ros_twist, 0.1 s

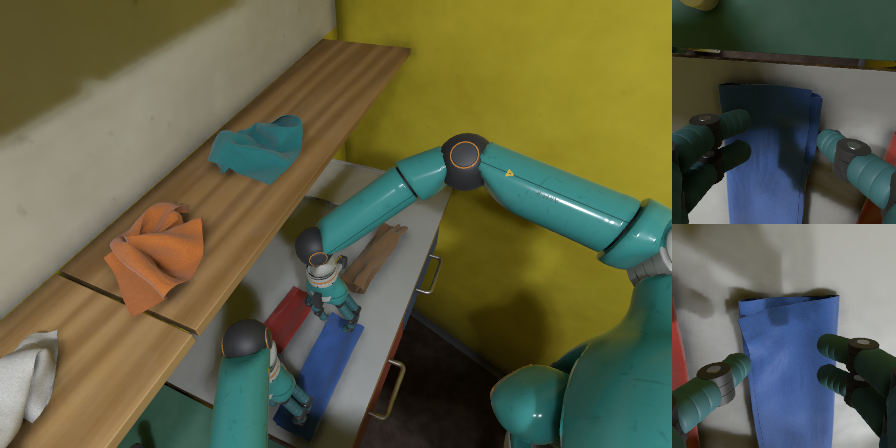R 526 -99 877, -10 0 -100, -99 -9 10, 44, tips 0 -31 146, 12 30 147, -12 30 147. L 515 110 880, -9 -1 -100, 99 10 -9, 44, tips 0 31 145, 12 -30 147, -12 -30 146. Base. Camera 236 279 1659, 40 -58 -71, -86 -50 -7

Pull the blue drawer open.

right_twist: {linear: {x: -0.050, y: -0.043, z: 0.018}, angular: {x: 0.03, y: -0.33, z: 0.00}}
right_gripper: {position: 0.039}
right_thumb: {thumb_x: 0.000, thumb_y: 0.046, thumb_z: -0.001}
right_index: {index_x: 0.000, index_y: -0.047, index_z: -0.001}
right_middle: {middle_x: 0.000, middle_y: -0.041, middle_z: 0.001}
left_twist: {linear: {x: -0.020, y: -0.007, z: 0.010}, angular: {x: -0.01, y: -0.13, z: 0.00}}
left_gripper: {position: 0.044}
left_thumb: {thumb_x: 0.000, thumb_y: 0.000, thumb_z: 0.000}
left_index: {index_x: 0.000, index_y: 0.000, index_z: 0.000}
left_middle: {middle_x: 0.000, middle_y: 0.000, middle_z: 0.000}
cmd_vel: {linear: {x: 0.000, y: 0.000}, angular: {z: 0.00}}
